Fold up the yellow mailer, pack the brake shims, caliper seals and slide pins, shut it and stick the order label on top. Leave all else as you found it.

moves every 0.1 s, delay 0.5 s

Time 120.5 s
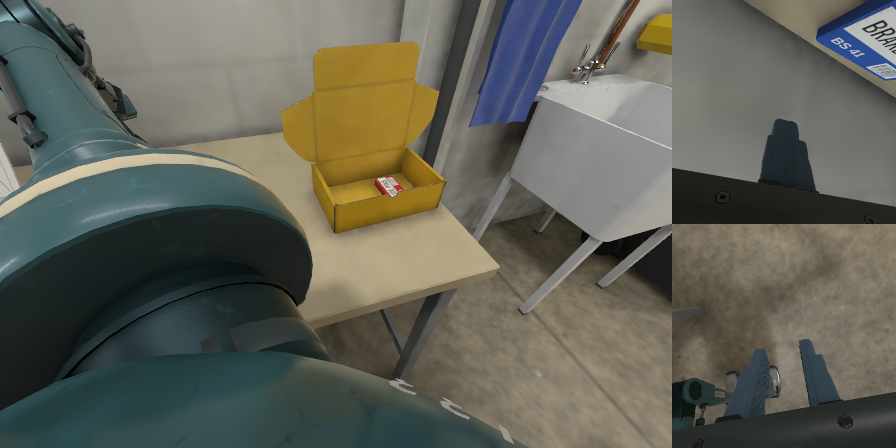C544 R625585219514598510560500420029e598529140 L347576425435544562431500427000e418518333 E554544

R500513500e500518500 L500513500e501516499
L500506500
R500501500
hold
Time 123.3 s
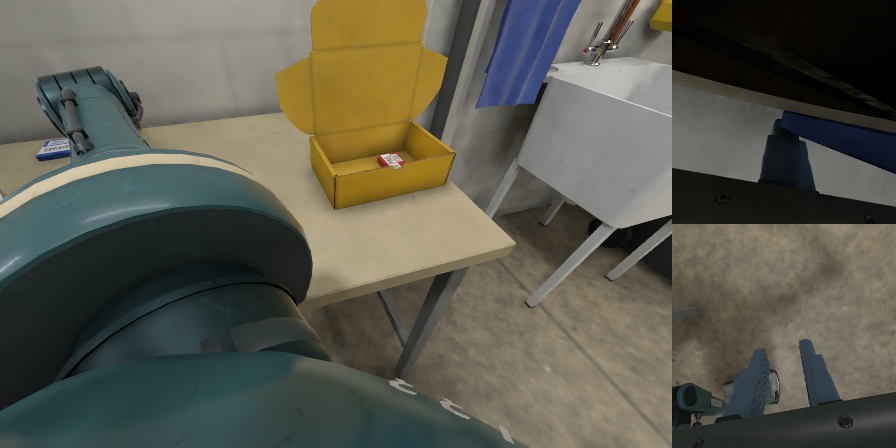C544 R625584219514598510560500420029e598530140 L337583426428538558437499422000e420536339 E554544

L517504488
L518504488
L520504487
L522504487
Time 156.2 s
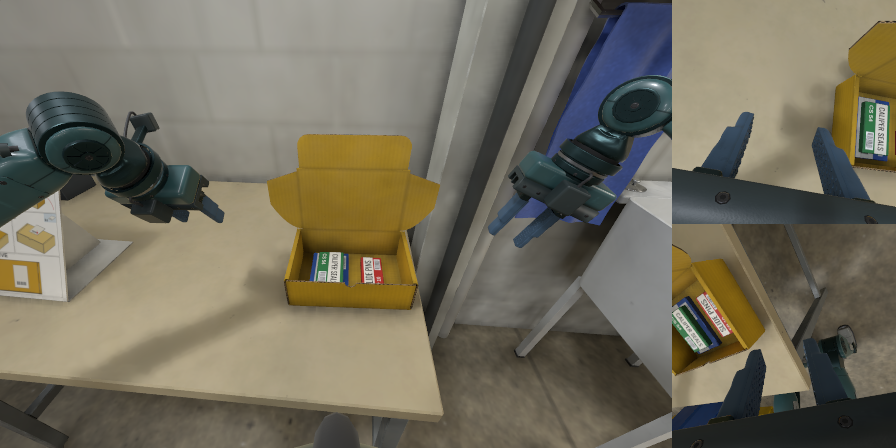C538 R568575338466594507587535466036e624527268 L442572348512584553599495485055e379557278 E500537

R476477527491518521504 L528493529508524498500
R477477528491517521500e493511513 L517495518505515498500
R477477528492517521500e495518512 L506498506
R477476527492518521500e495521513
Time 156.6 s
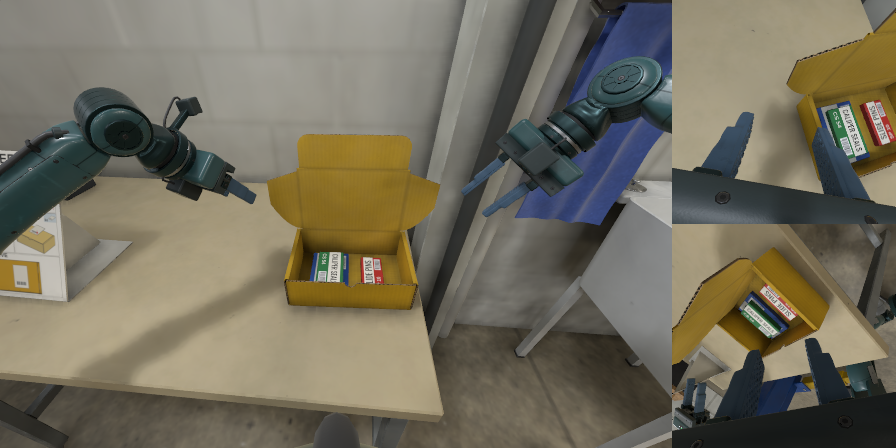C538 R557565350440580508560552439039e620526275 L455570362536577553586496448055e385559285 E500537

R480477526492517519500e495520511
R489486516495511512500e497514507
R496495505498504505503e499506503
Re500502501
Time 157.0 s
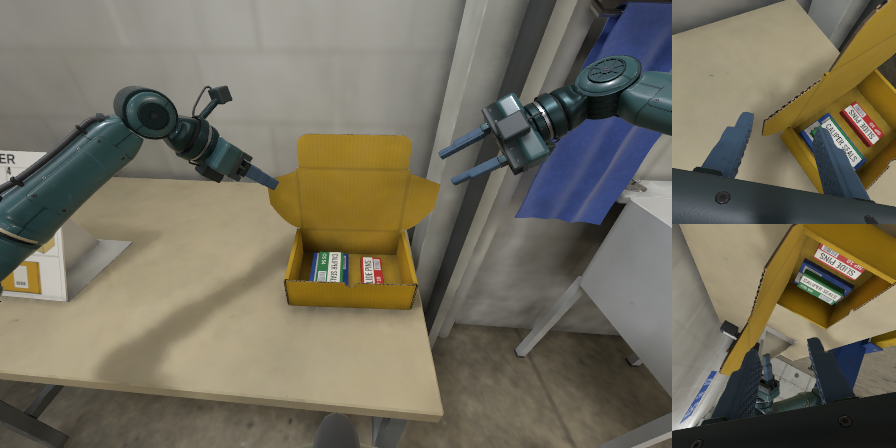C538 R547555362422560517525555420043e616528281 L464568372552571547567500426055e393561293 E500537

R500500500
hold
hold
hold
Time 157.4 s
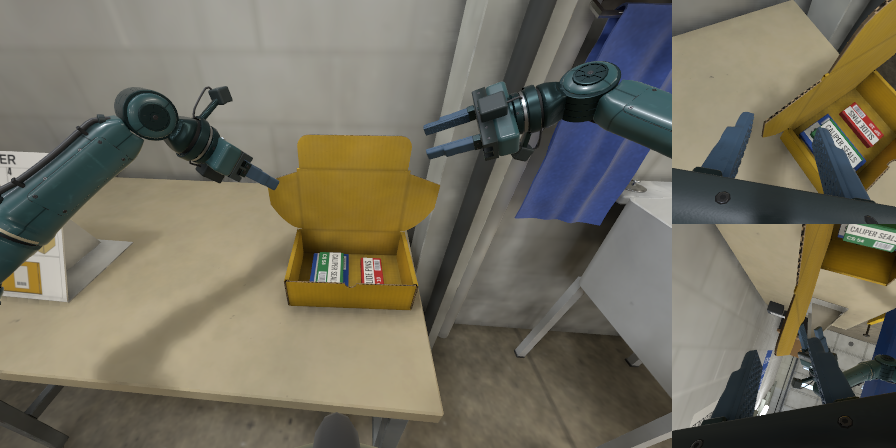C538 R540548370415544529496550413043e614536285 L464568372552571547567500426055e393561293 E500537

hold
hold
R500500499
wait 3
R488506504500500500497
R476513509
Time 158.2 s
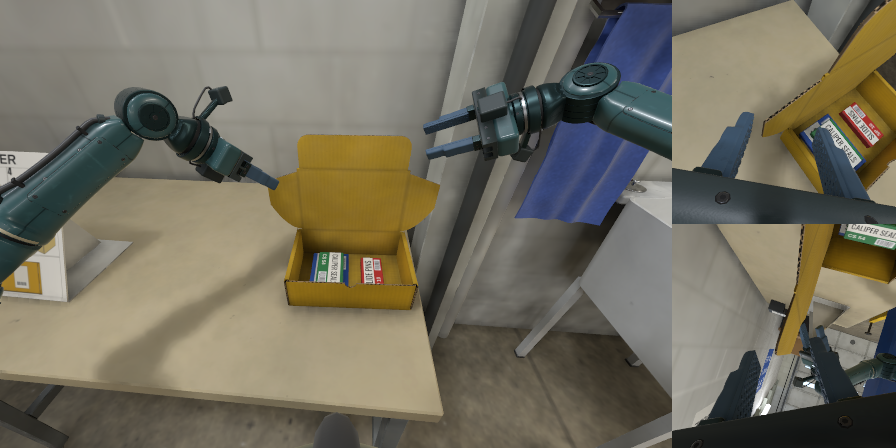C538 R539548370415543529496550413046e614537285 L464568372552571547567500426055e393561293 E500537

R471516511502500499500
R476514508505500499497
R486508501514500500500e502505499 L500500500501500500500
R496504495522501499497
R501501492526501499500
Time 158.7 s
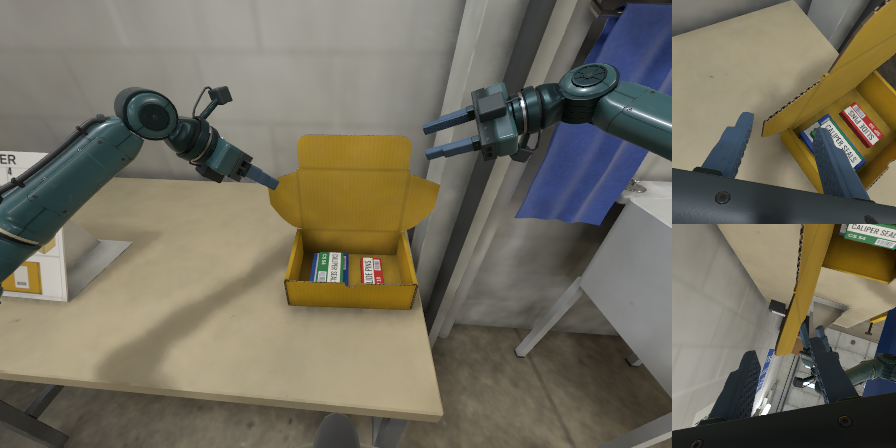C538 R538549371415543529496550413044e613537286 L464568372552571547567500426055e393561293 E500537

R500502491527500499497
R500505489527500499500
R500509488526500498497
R500512490526500498500
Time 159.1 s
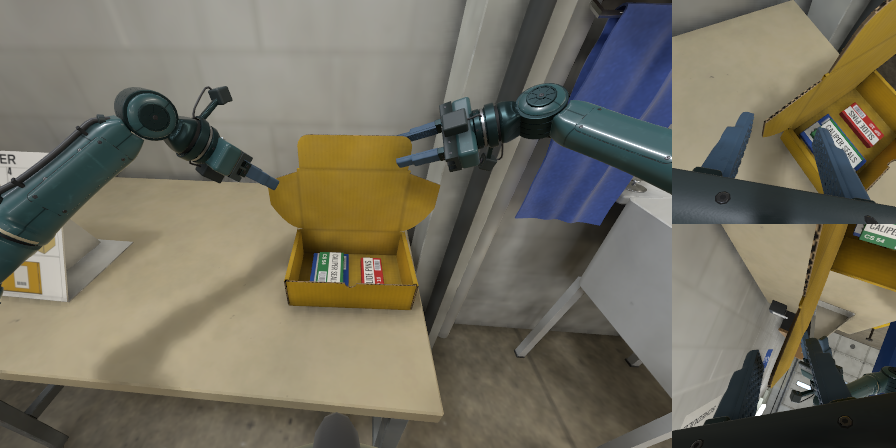C538 R528554373415541533497558419040e610539290 L464568372552571548567500426055e393561293 E500537

R500514494526500498500
R500516497526500498500
R499515498526500498497
R498515498526500498500
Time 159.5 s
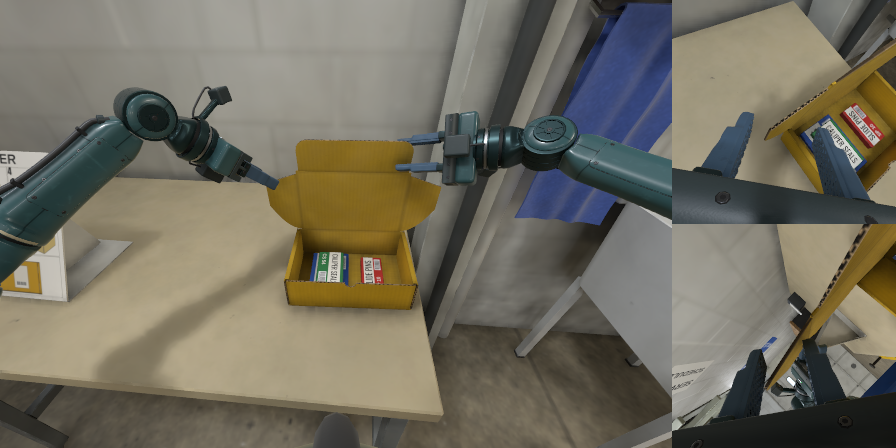C538 R528554370415525547497585448035e617546282 L464568372552570548567500426055e393561293 E500537

R499514498526500498497
R500513500525501499500
R500513501524501499497
R500512502522500499500
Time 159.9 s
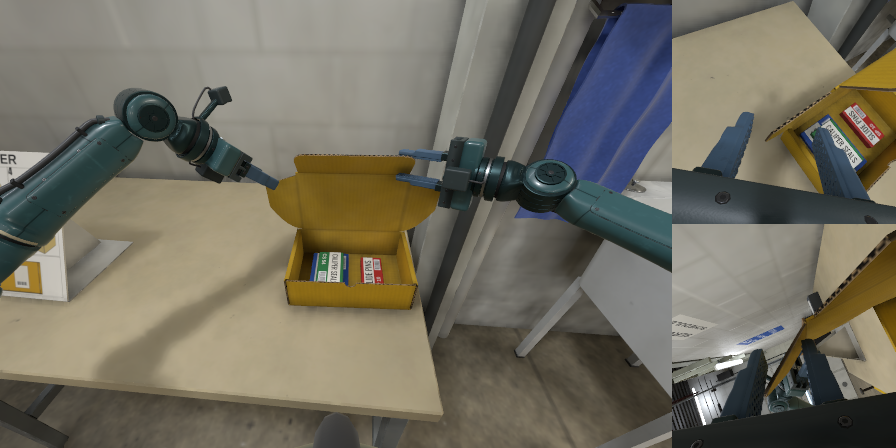C537 R528557366416507553499599485033e619560277 L464568372552570548567500426055e393561293 E500537

R500511502519500499497
R500510502518500499500
R500509502517500499497
R500507502511500500500
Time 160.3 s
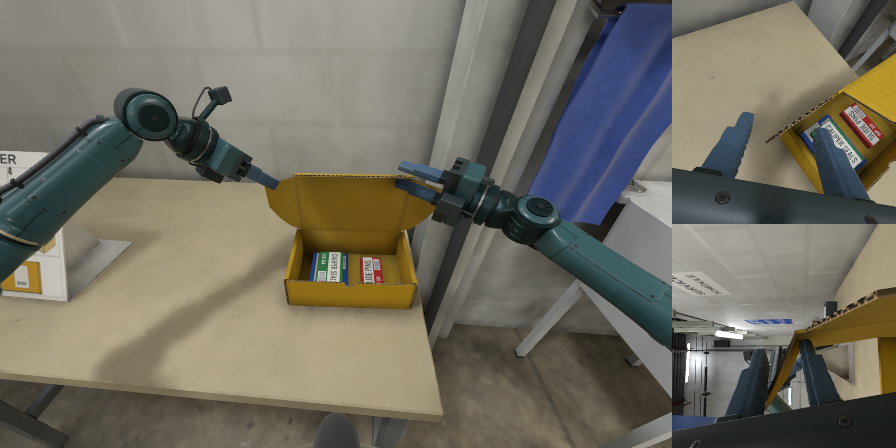C538 R527561364416488552501597524029e613581273 L464568372552570548567500426055e393561293 E500537

R500505502504500500497
hold
R500503501499500500497 L500500500
hold
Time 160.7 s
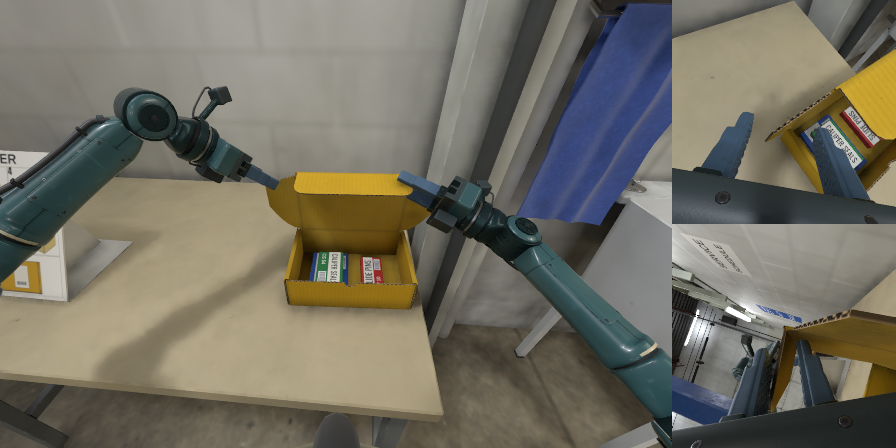C538 R527564365415474547503585552024e602595271 L464568372552570548567500426055e393561293 E500537

R500503500499499500497
hold
hold
R500500500500500500500
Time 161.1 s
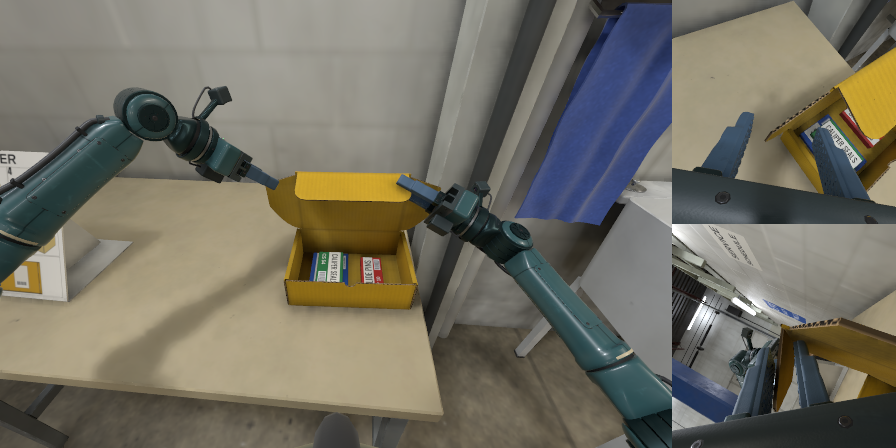C538 R527565365415470544503579561020e597599272 L464568372552570548567500426055e393561293 E500537

hold
hold
R500503501
hold
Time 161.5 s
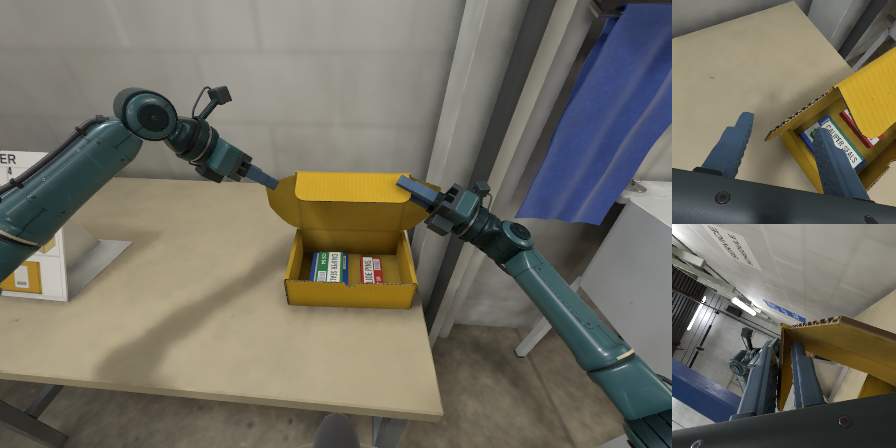C538 R527565365415470544503580560015e598599272 L464568372552570548567500426055e393561293 E500537

R500502501499499500508
R500502501497499500500
R500501500496499501514
R500500500496500501500
R500501500496500500511
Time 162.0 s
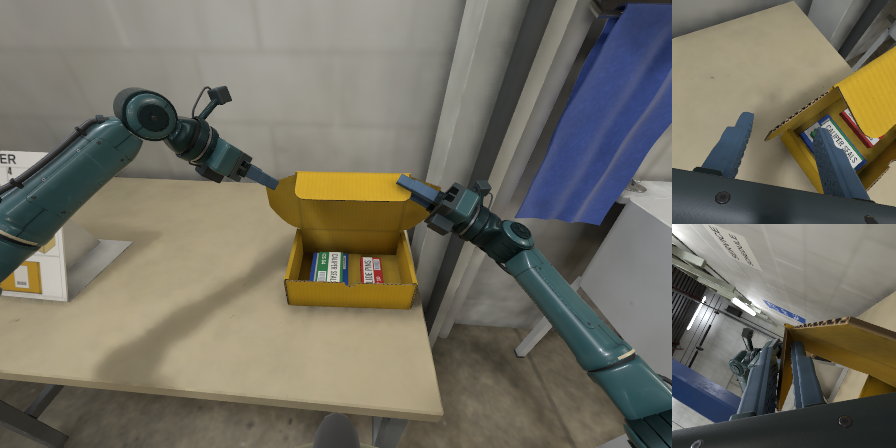C538 R527565365416470544504579561015e598599272 L464568372552570548567500426055e393561293 E500537

R500500500496499500500
R500497500492499501510
R500490502483499501500
R505486500477499501500
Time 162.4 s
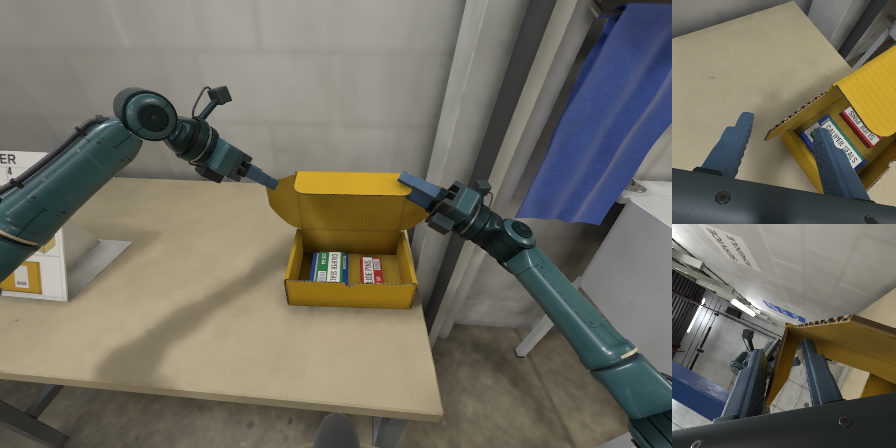C538 R527564365416471545503581558032e598598272 L464568372552570548567500426055e393561293 E500537

R515489494479500501500
R522496489484500499503
R524501491490499494500
R520504495497498487500e519470495
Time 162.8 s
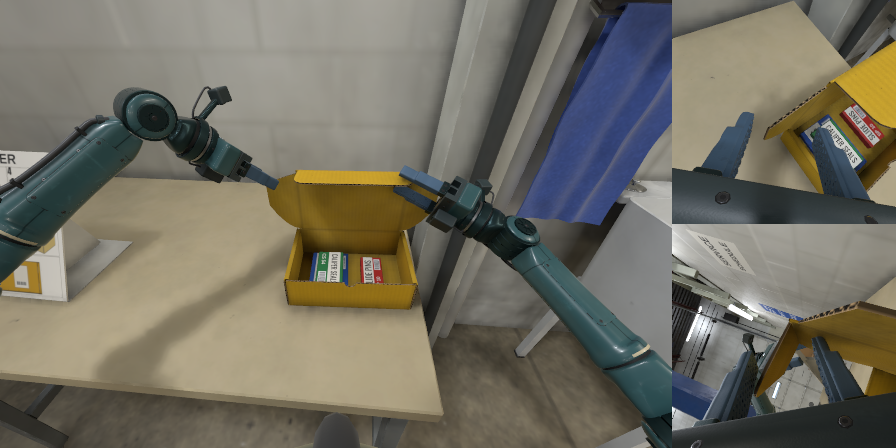C538 R528563365416475547502587549051e601596271 L464568372552570548567500426055e393561292 E500537

R513506499504496479500e513470503
R509506501510494473500
R508507502512494471500
R508508504512494470500
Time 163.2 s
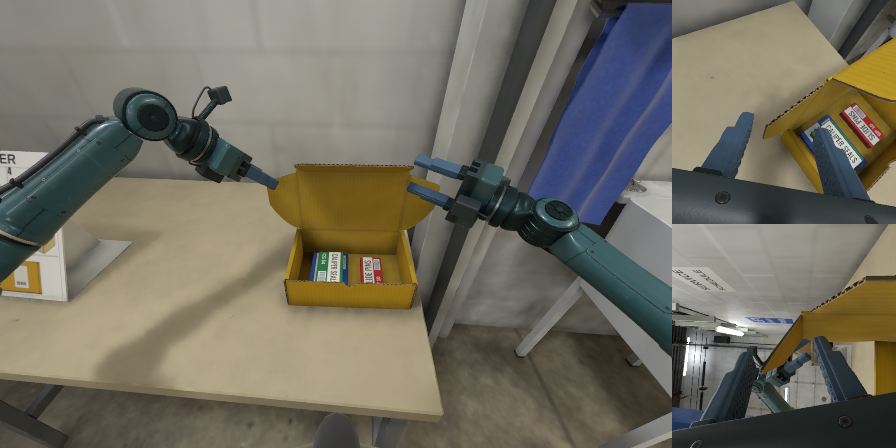C538 R535560362415490552503597523054e615581269 L464568372552570548567500426055e393561293 E500537

R508508505512495470500
R509507506512495470500
R510507506512494471500
R510507506511494471500
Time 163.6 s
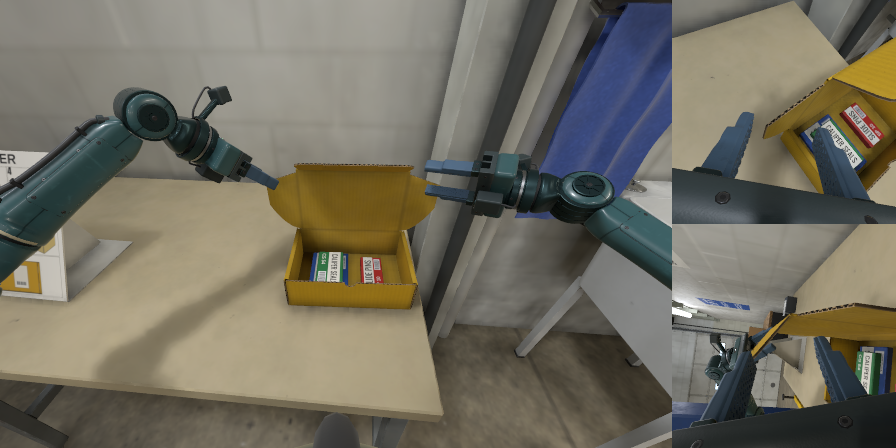C538 R540562362413515547533589532054e621570269 L464568372552570548567500426055e393561292 E500537

R510507506512495471500e497483510
R510506507512495471500
R511506507512494470500
R509505506510495475500
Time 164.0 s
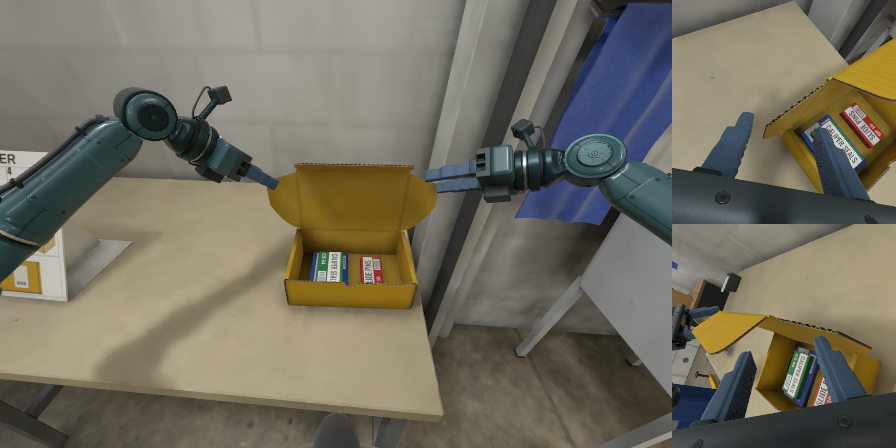C538 R544565364422544546563559550054e621562274 L464568372552570548567500426055e393561293 E500537

R505502503505498487500
hold
R500500500
R500500500500500500500
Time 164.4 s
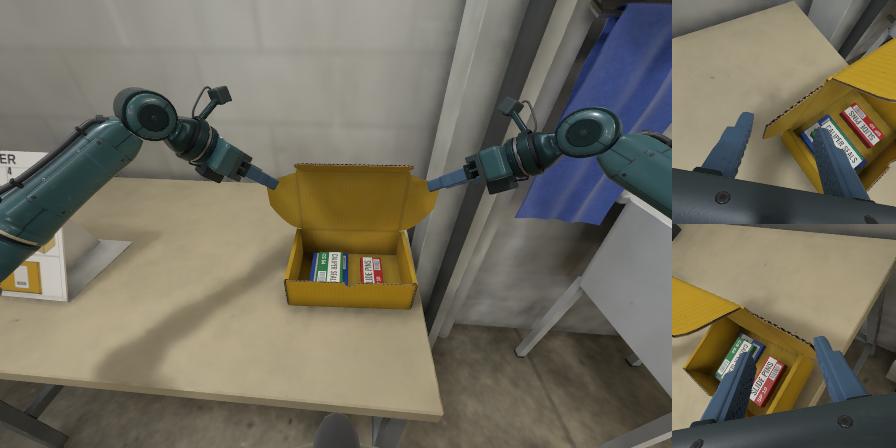C538 R549568367442565550575518564054e619555278 L464568372552570548567500426055e393561293 E500537

R497503503 L502504502
R491512508501500500500 L508513508501500500500
R486519513502500500500 L512520512502499500500
R486520513502501500500 L513522512502498500500
R488515508502505500488 L511518508502495500488
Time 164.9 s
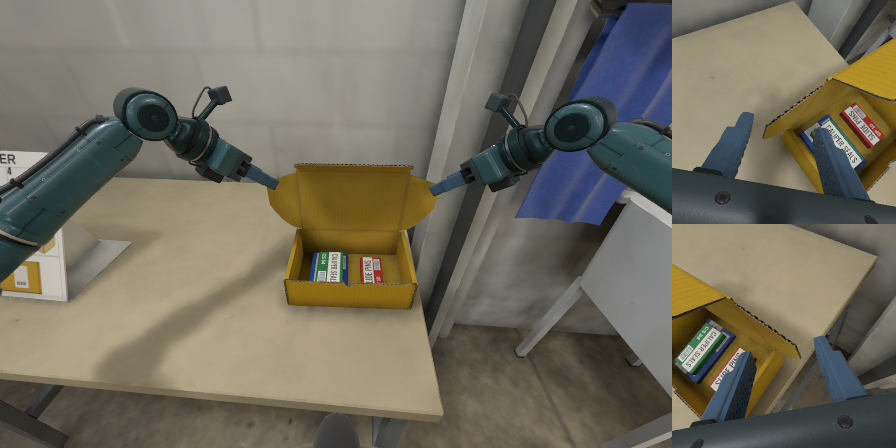C538 R551569368453571552575501567054e618553281 L464568372552570548567500426055e393561292 E500537

R493508500501512500500 L506510500501489500500
R497503494500516500483 L502502494500484499483
R500501491500518501500 L500500491500482499500
R496501491500518501491 L503501490500482499491
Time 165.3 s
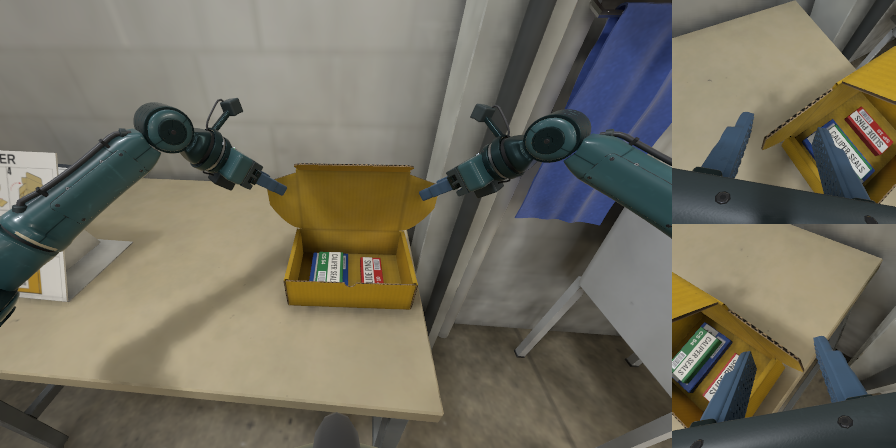C538 R547575372453570554574499567054e616555283 L468574375552570550568502427055e395563293 E500537

R494501491499518501500e495498506 L506501490499482499500
R492502492499518501490e491499510 L508502491499482499493
R490502492500518501493e489501512 L509502491500482499500
R492503493500519500500 L508502492500481499496
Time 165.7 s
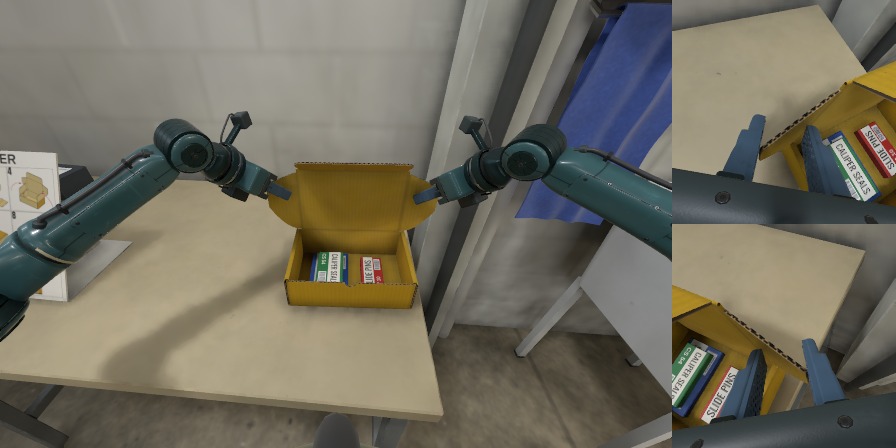C538 R545578372464569562585498552033e615557284 L469577375542569559580502440033e397566294 E500537

R490502494499519500500 L510502493499481499500
R488501495499519501494 L511502495499481500495
R487501496499518501500 L513501495499482500497
R490501497500515500500 L510501497499485500500
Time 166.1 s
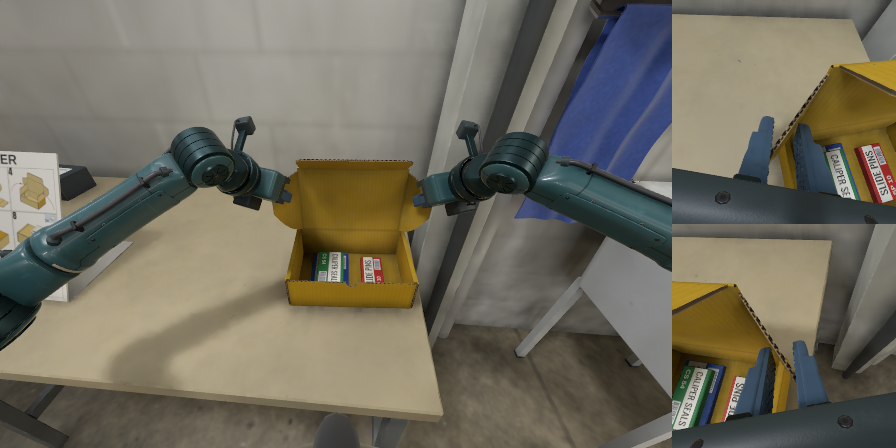C538 R542578368481569570596499527018e613556286 L471577371525568569593501465020e399567295 E500537

R494500499500509500500 L505501498500491500500
hold
hold
R500500500500500500487 L501500500500500500487
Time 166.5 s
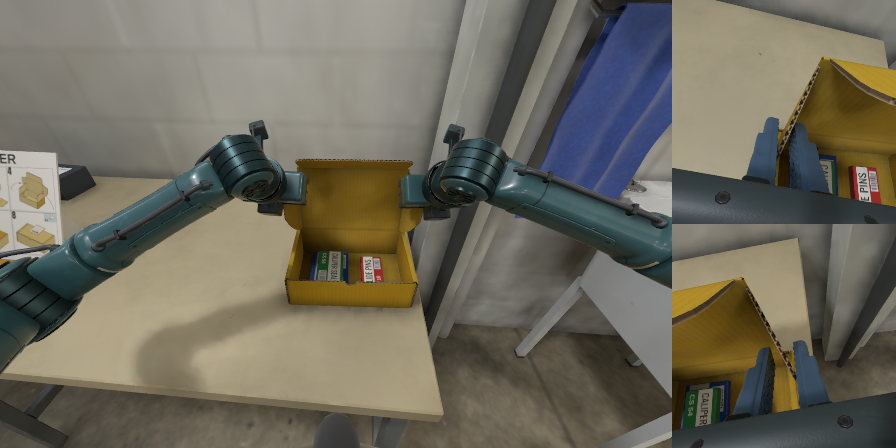C538 R538578365500569573600501499015e605557293 L475577368506568573600500492012e407568300 E500537

hold
L500500500
hold
R503501499502502499500 L495501499502498500500
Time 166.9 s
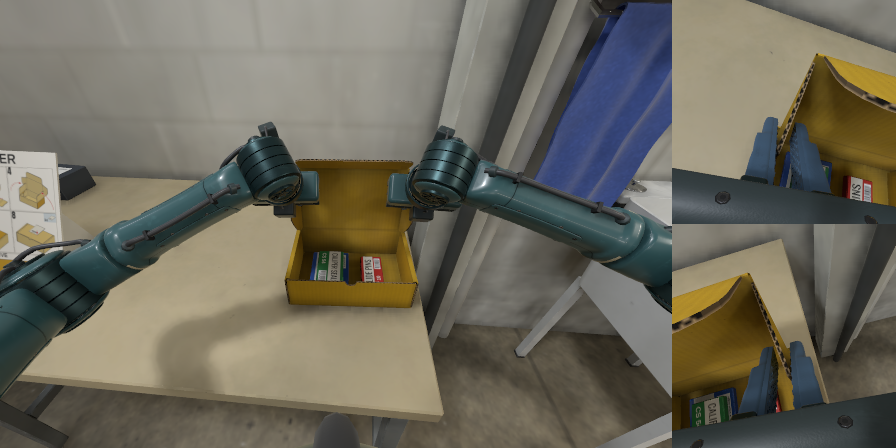C538 R536578365508569572599501488013e599558298 L477577367497568573600500503013e414568303 E500537

R501504494509502499500 L497504494509498500500
R500506489515502499500 L499506489514497500500e490510492
R500508487516502500500 L499507487516498499500e489511490
R500509487516501500500 L498508488516499499500
